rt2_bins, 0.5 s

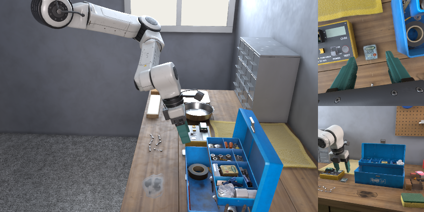R 576 -401 83, 23 -23 -95, -71 -71 0, 59. Camera -74 -990 575, 61 68 -40, 75 -67 0

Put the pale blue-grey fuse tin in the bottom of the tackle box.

0 135 121 87 132 132 128 133
